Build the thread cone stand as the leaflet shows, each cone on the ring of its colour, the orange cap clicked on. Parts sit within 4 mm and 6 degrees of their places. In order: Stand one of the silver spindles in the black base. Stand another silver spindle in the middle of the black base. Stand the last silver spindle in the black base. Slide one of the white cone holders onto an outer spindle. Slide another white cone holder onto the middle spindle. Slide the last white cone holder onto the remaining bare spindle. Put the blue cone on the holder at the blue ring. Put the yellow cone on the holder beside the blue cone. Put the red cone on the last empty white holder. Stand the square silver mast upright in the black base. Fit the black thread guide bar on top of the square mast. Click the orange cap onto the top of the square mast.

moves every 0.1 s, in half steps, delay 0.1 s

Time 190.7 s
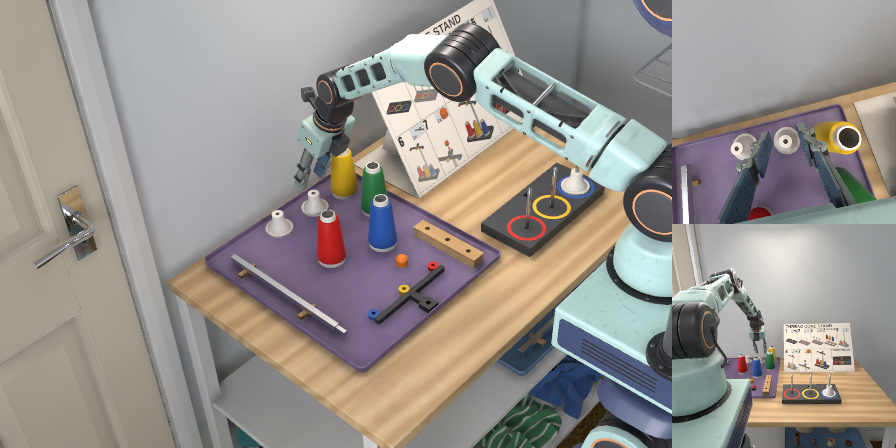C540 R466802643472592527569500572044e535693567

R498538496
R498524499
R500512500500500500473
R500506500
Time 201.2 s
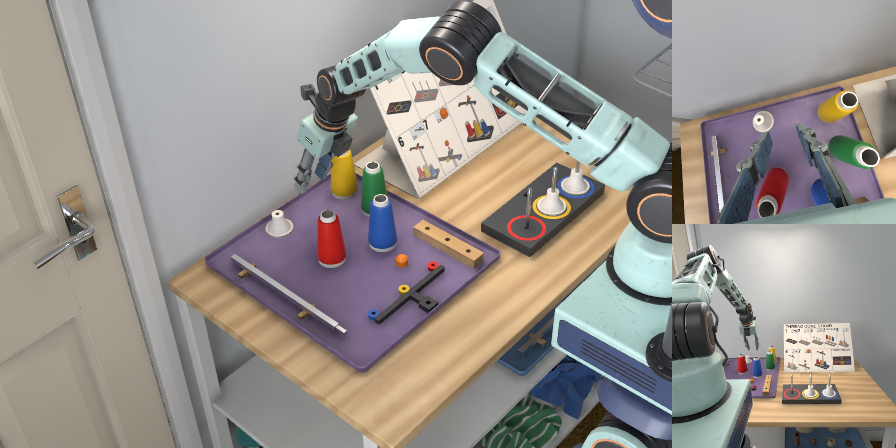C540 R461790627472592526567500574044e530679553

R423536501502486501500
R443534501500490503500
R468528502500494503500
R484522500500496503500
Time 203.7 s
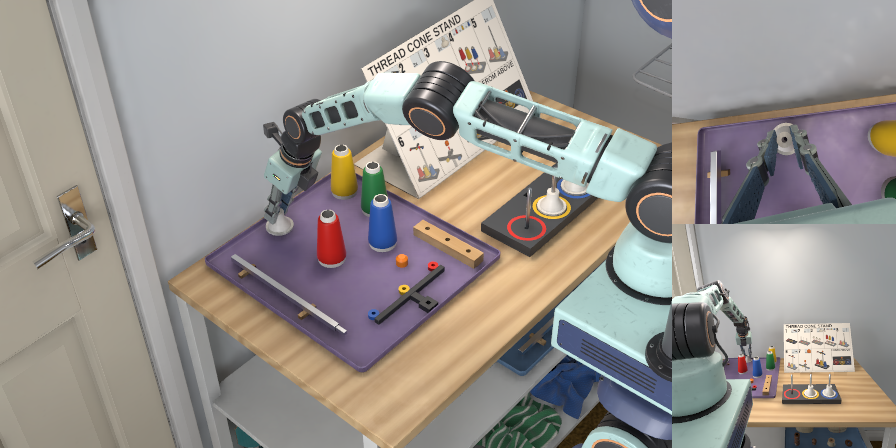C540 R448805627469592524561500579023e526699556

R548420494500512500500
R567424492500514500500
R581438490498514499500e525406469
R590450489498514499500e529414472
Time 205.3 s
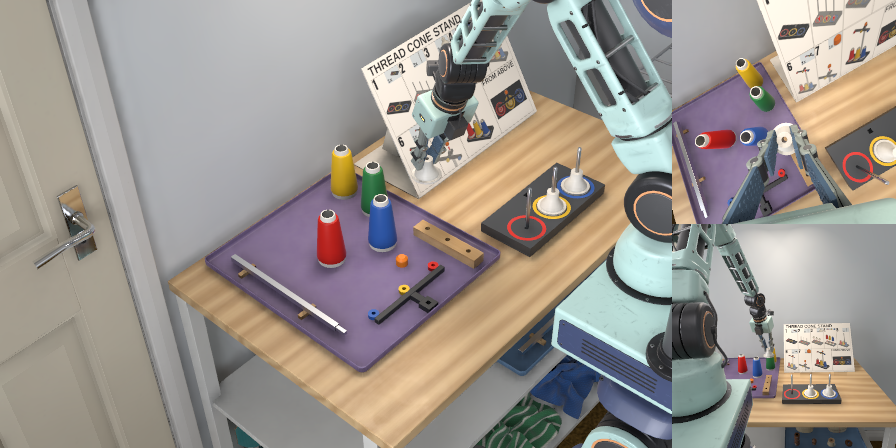C540 R529772618481592534588500548023e565639544

R604496488500514500500
R604498488500514500500
R604500488498514499500
R603504489500514497500
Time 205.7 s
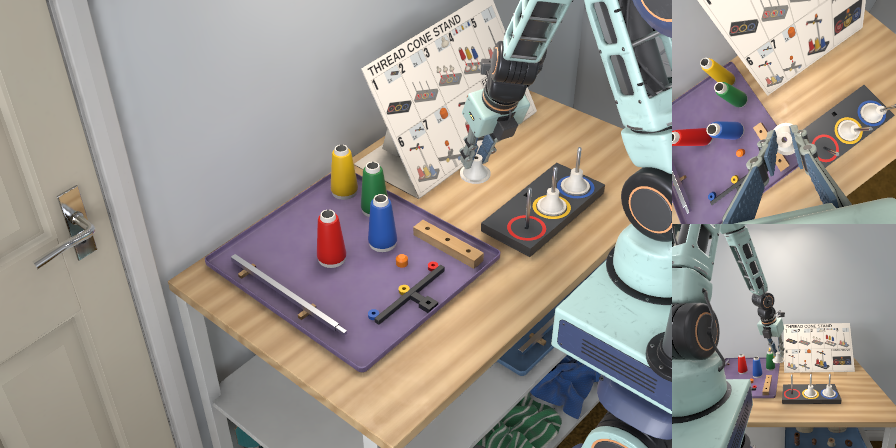C540 R552772615484592536592501538023e579634545

R601510488500514497500
R584514490500512500500
R565518492500510500500
R541522497498506499500
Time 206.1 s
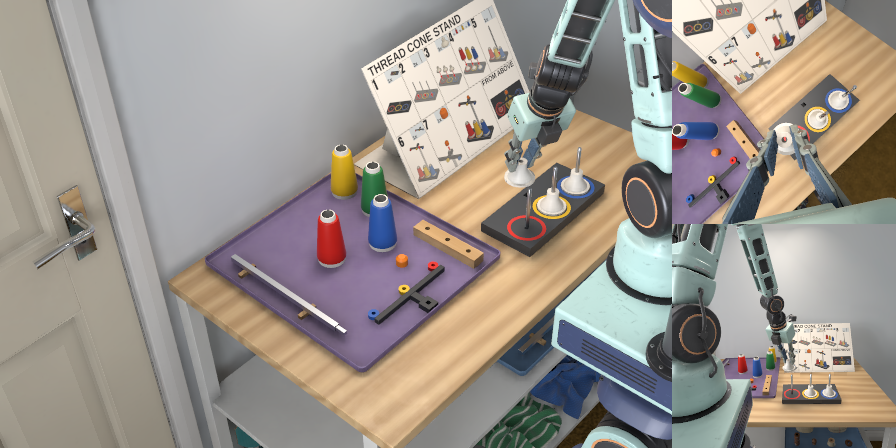C540 R571774613488592538596500529023e592632548

R516520500
R504514501
R500506500
R500502500
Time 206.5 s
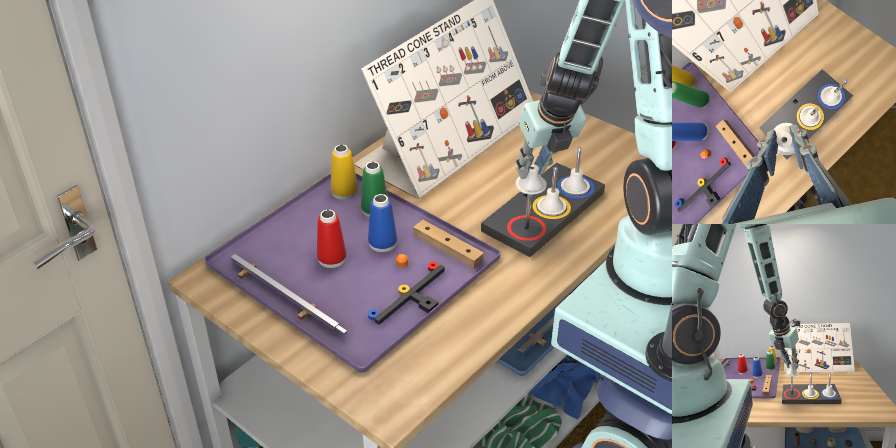C540 R573777613489592537596500529023e594634551

hold
hold
hold
R498500499
R497504498
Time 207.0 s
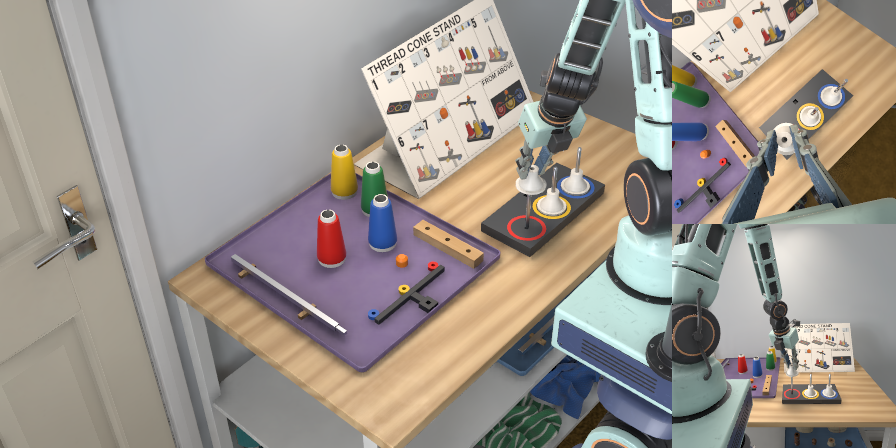C540 R572778613489592537596500529023e594634551

R498506499
R498506499
R500508500
R500510500
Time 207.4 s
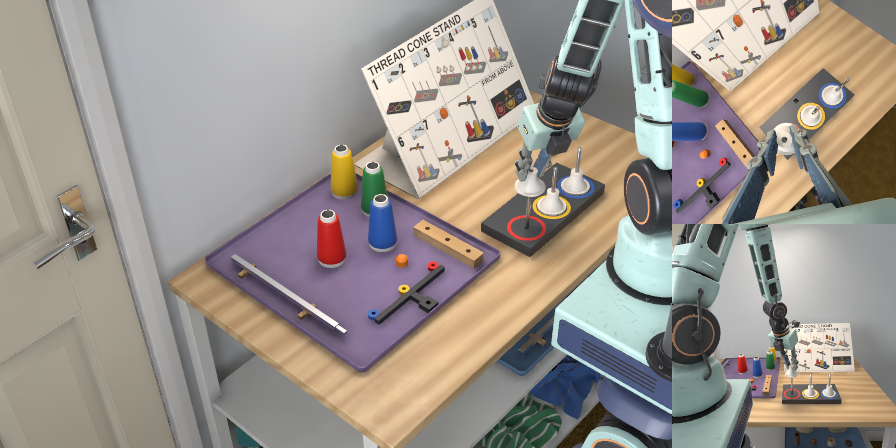C540 R572779613489592537596500529023e594635553

R499512502
R500510500
R500508500
hold
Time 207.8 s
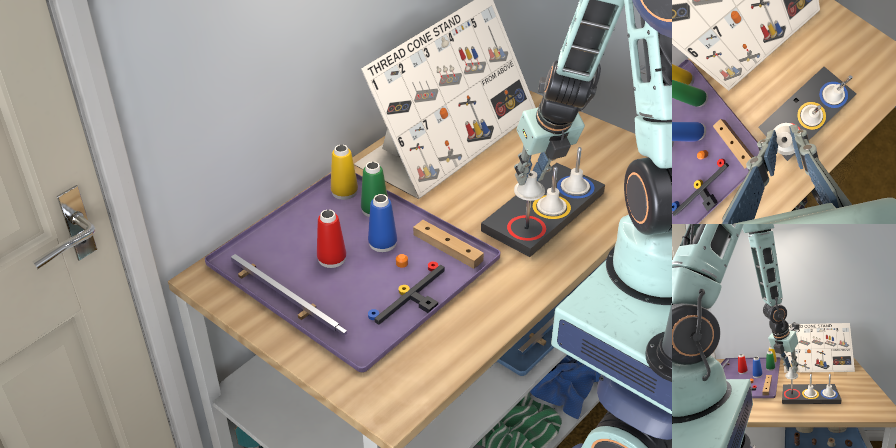C540 R572781613489592537596500529023e594636555

R500500500
hold
hold
R500510500
R500524500
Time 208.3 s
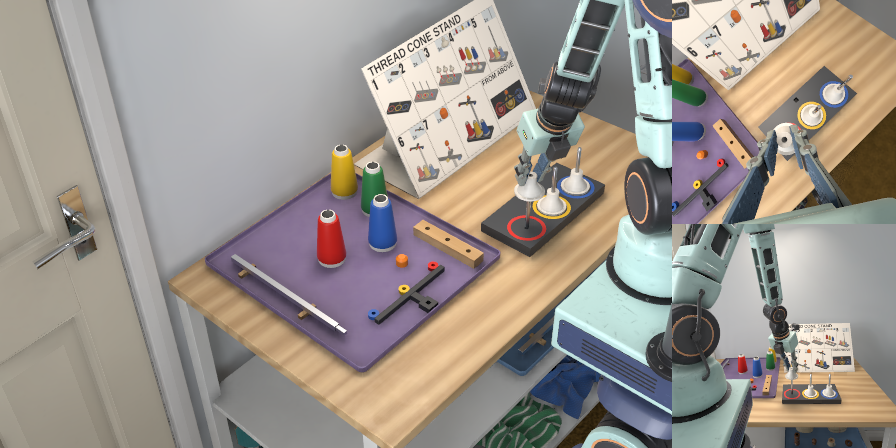C540 R572782613489592537596500529023e595636556

R499540502e517528546
R499554502
R500562500
R498562499
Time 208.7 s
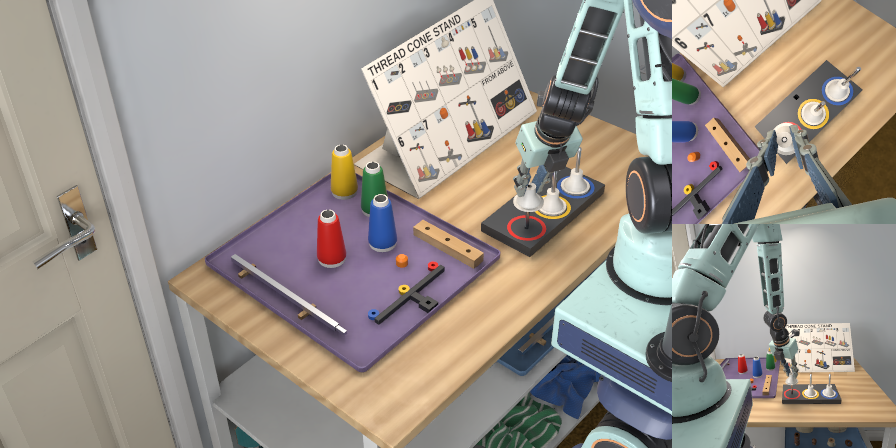C540 R572792613489592537596500528023e598645568

R498554499
R500542500
R500528500
R500516500
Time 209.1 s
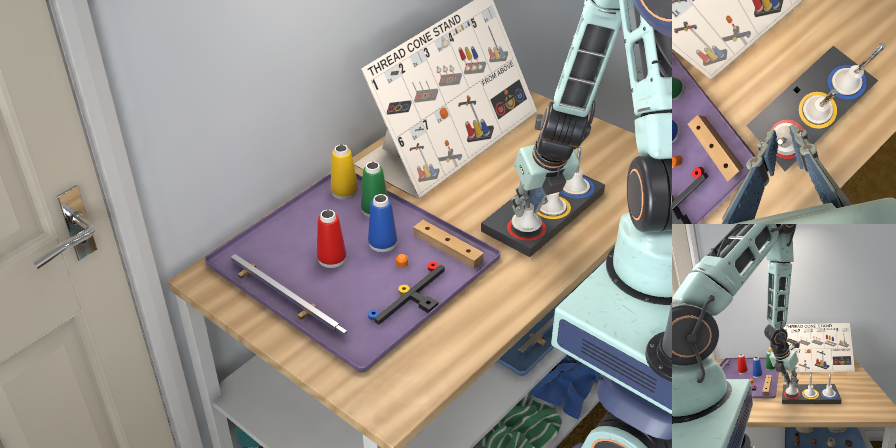C540 R572803613489592537596500528023e599653578

R500506500
hold
hold
R500500500500500500517
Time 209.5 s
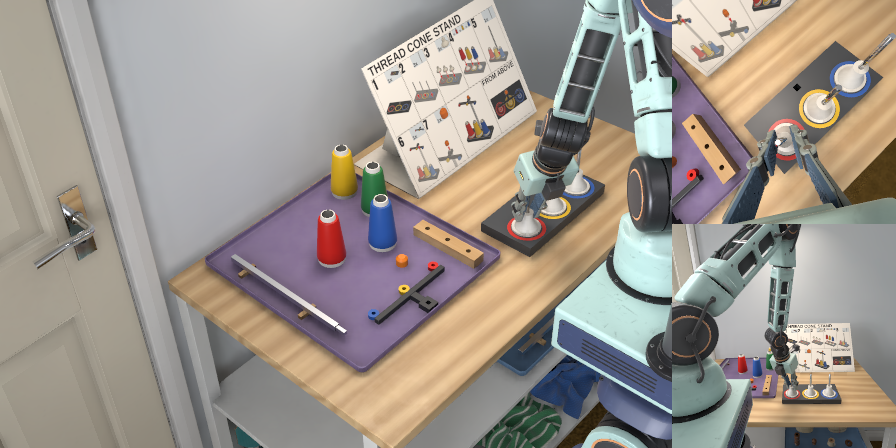C540 R572804613489592537596500528023e599654578

hold
R500498500
hold
hold
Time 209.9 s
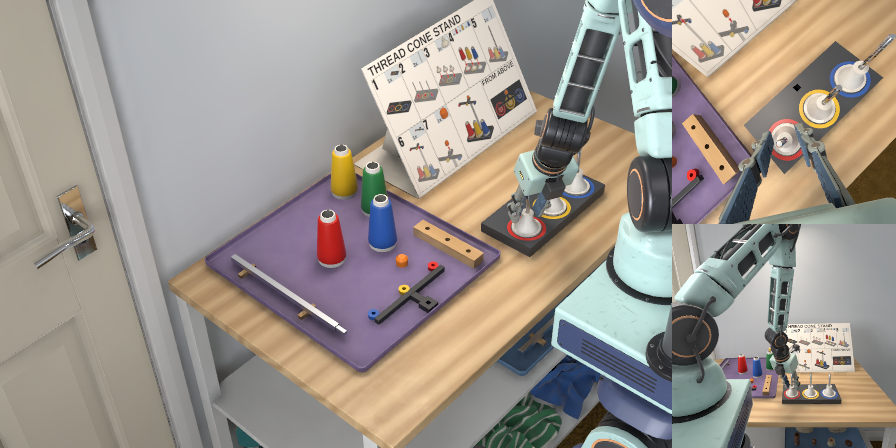C540 R572804613489592537596500528040e599654578

hold
R500480500
R500454500
R501428498
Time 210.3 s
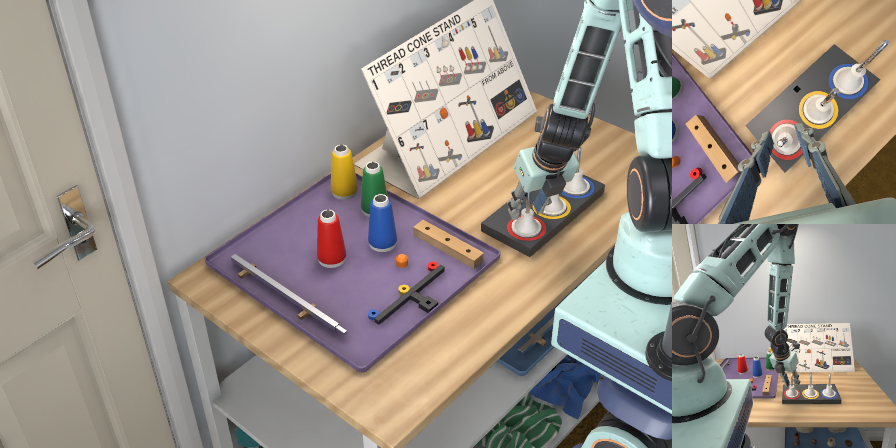C540 R572799613489592537596500528040e599649574

R496412499500500500524
R470418499500494500500
R440434501498486499500
R418458501498482499500
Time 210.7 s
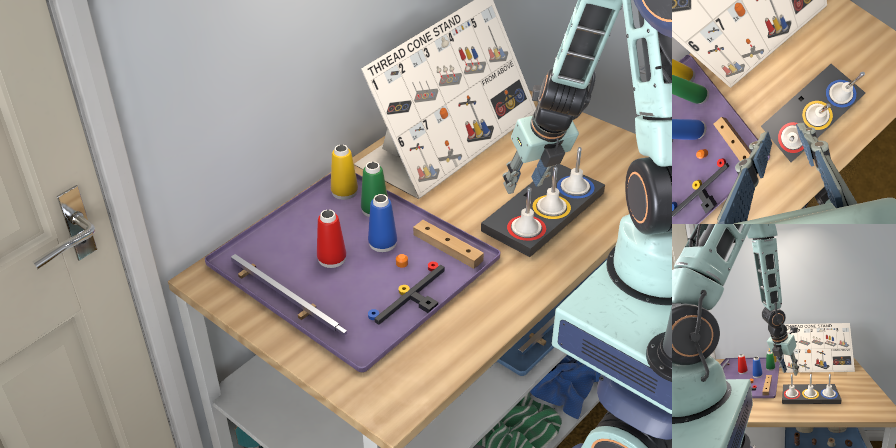C540 R565782613487592536594500534058e591636556

R406472500498482499500
R400480500498482499500
R398486501498480499500
R398490501498480499500
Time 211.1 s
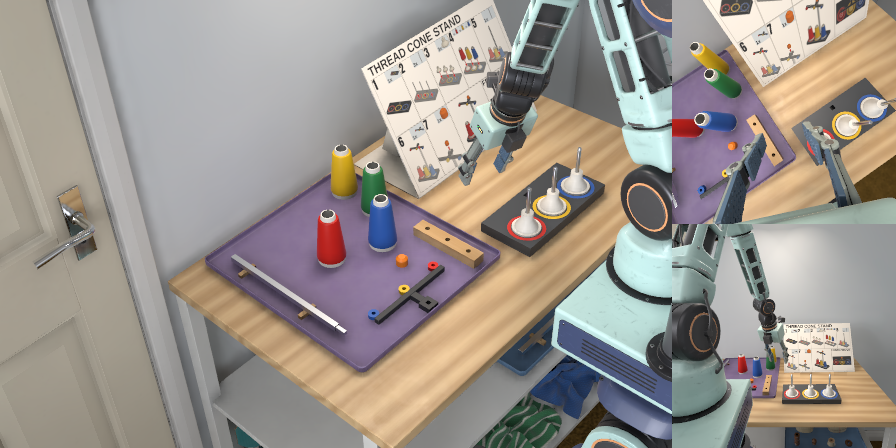C540 R544777613483593533589500547064e574636548

R396492499500480500500
R399496499500480500500
R399498499498480499500
R399502499498482499500e442528490
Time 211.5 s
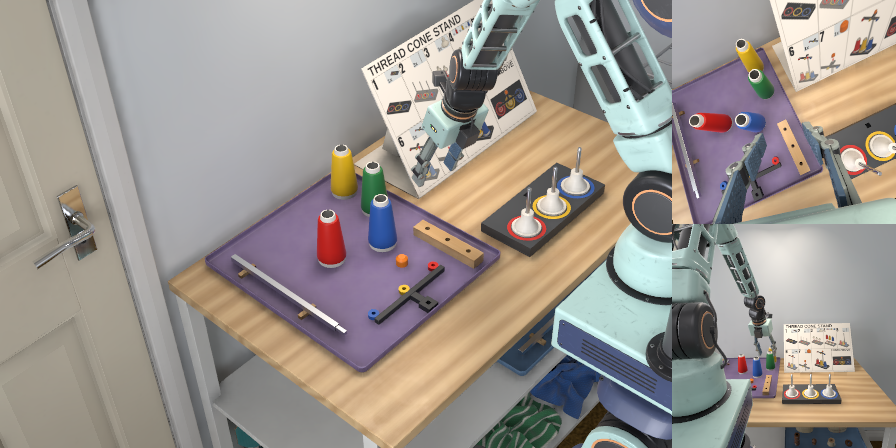C540 R521775613479594529580500559064e561641544

R400508500500482500500e447532496
R418514501500484500500e461530505
R439516500499486502500e471526511
R460516499499490502500e483518512
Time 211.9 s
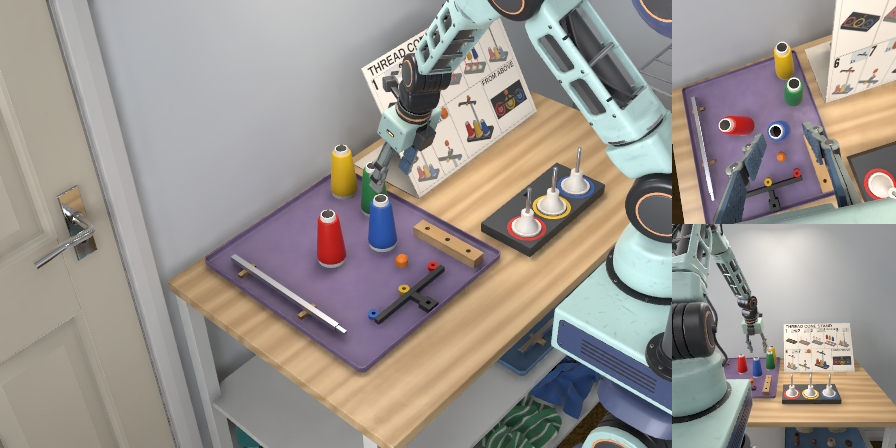C540 R503778613477594525573500569064e551648544

R480516500
R492510501502498501500
R497504500
R500502500
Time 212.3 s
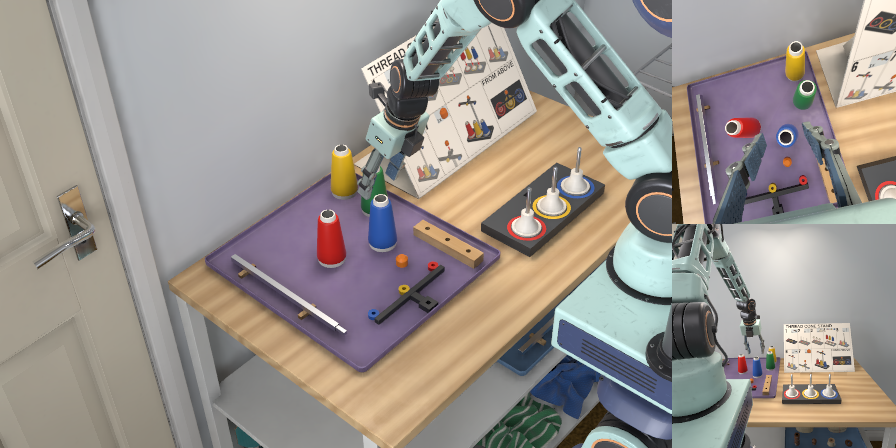C540 R500781613476594525571500571064e549650546

hold
hold
hold
R500514500
R500532500
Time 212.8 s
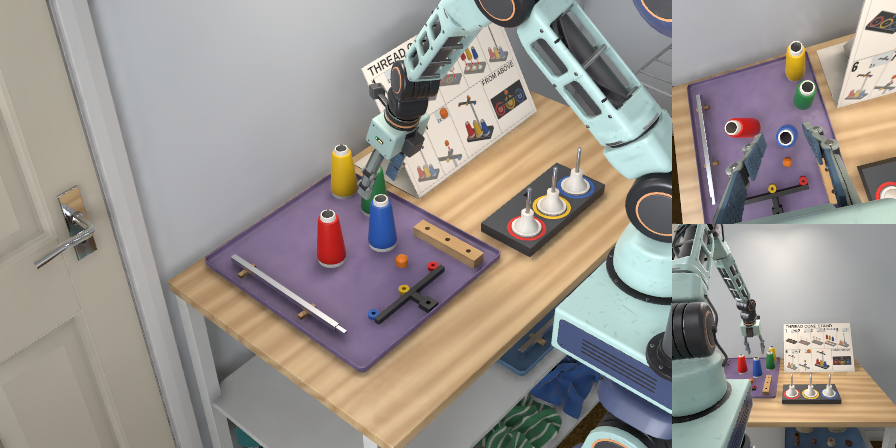C540 R500781613476594525571500571065e549650547

R499548502
R500552500500498500500
R500546500
R502534501
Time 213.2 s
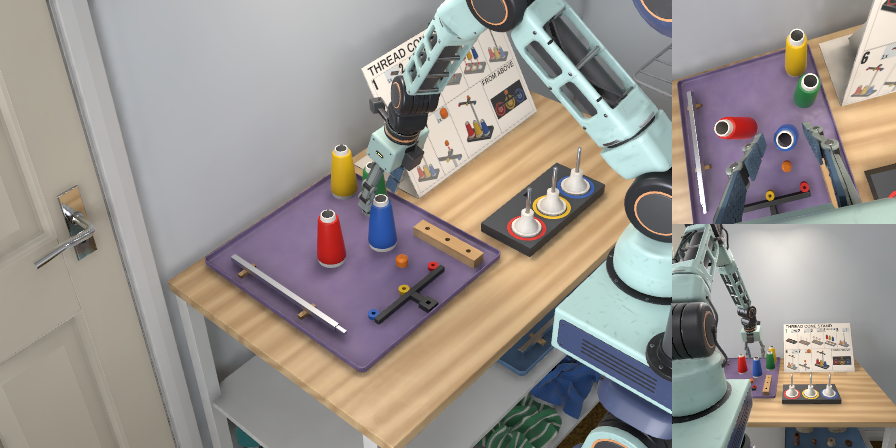C540 R500791613476594525570500571064e548656553

R501520498
R500508500499500502473
R498504499
R500504500
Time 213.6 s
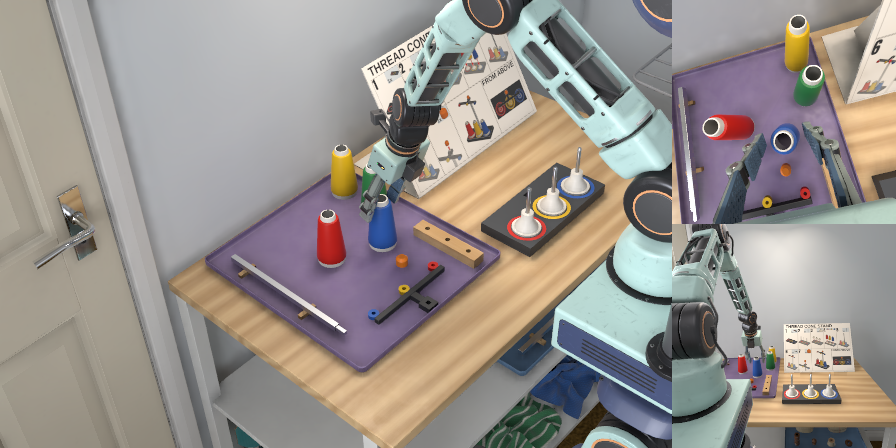C540 R500795613475594524570500571058e548657555

hold
hold
hold
hold
R502480501
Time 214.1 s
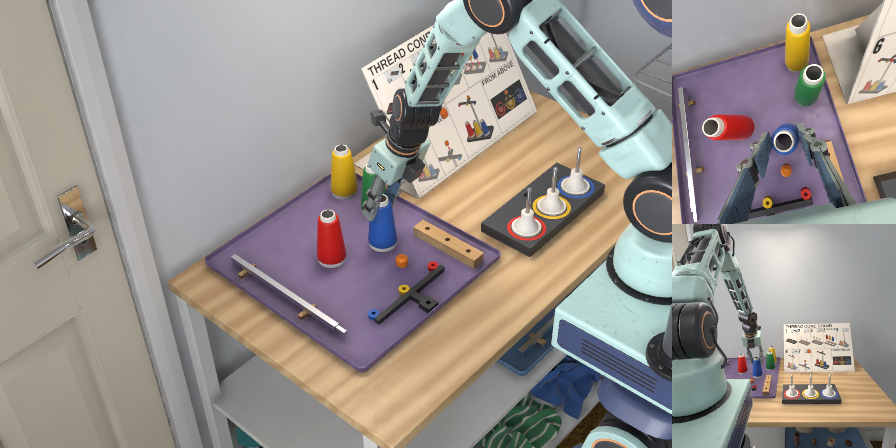C540 R500795613475594524570500571044e548657555

R509458502500504500500
R537442511500510500500
R566440519500516500500
R584448526500520500500
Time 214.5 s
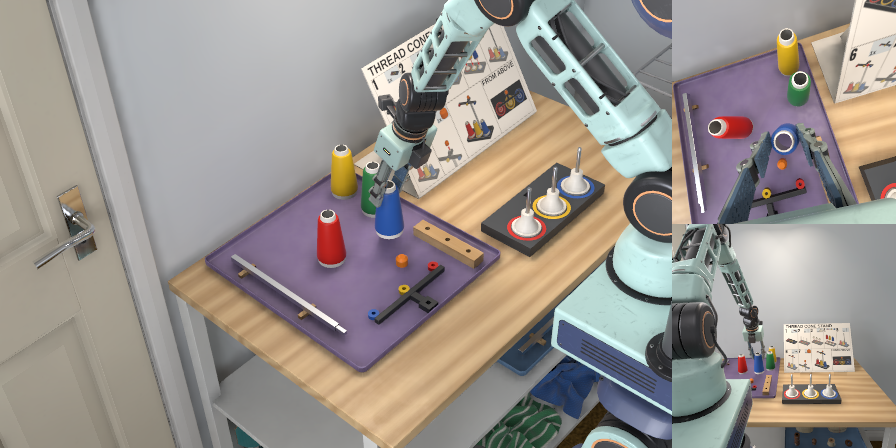C540 R508784615477594526575501566044e553649550

R589456529500522500500
R592460529501522498500
R595462529500522497500
R595466529498522499500
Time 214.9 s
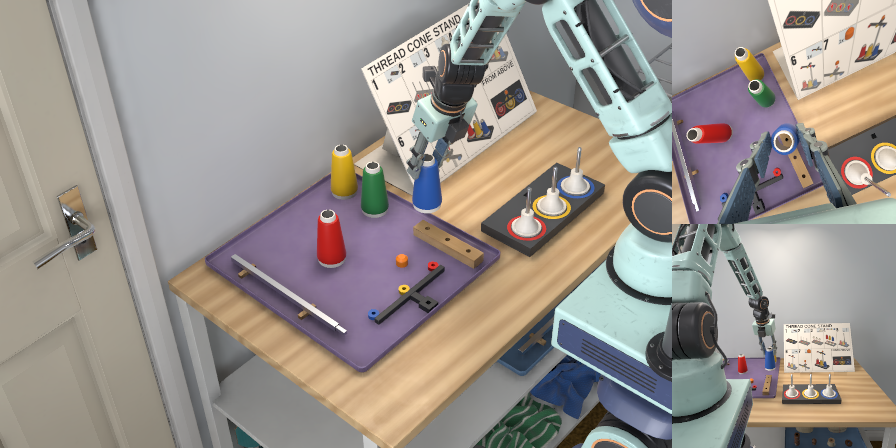C540 R528775621482594530585500553044e562642548

R593468527500520500500
R595470529500520500500e529482492
R595470529500520500500e526486493
R596470530501522498500e528486497
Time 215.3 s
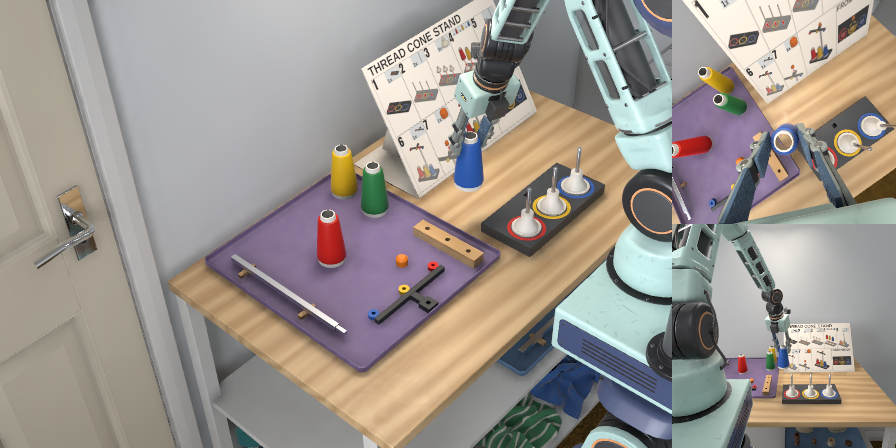C540 R549768628485594532592501539044e570638547

R597472528500522497500e527488498
R599472530500522500500e526492503
R596476530500520500500e523496506
R595478529501520498500e524496509
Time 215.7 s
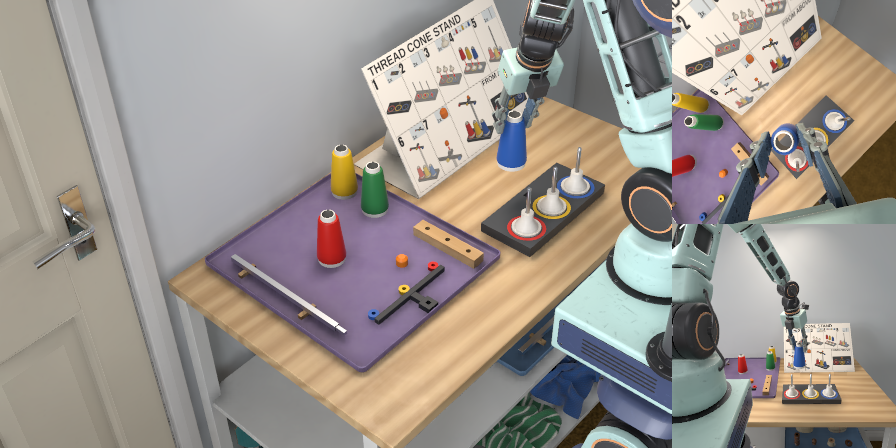C540 R571762634491594533597501524044e577636548

R596480530501522498500e521498512
R597482528500522500500
R597486528498520499500
R580494525501516498500
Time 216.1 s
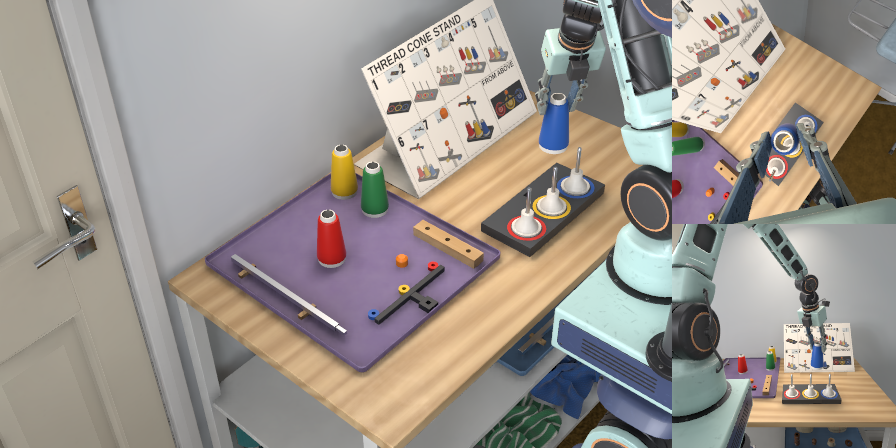C540 R592759641497594534600501508044e582636551

R561504520501514498500
R537512511
R515516504500504500500
R504512501
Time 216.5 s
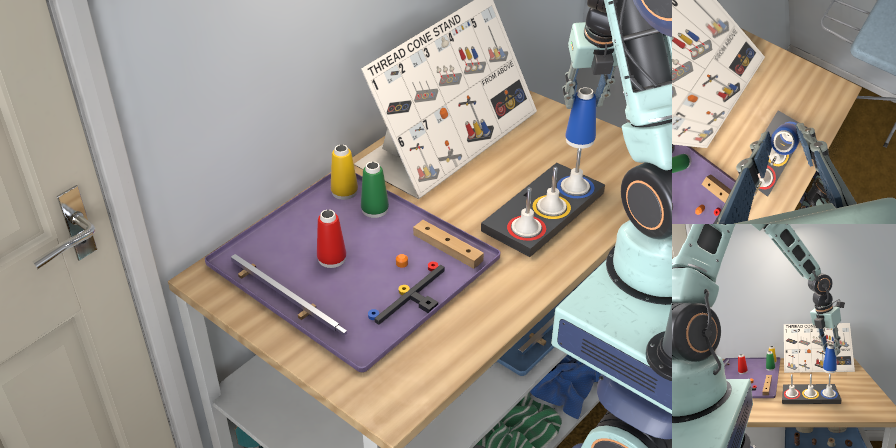C540 R602761644499594534600501501044e584637555

R500506500
R498502499
hold
hold
hold
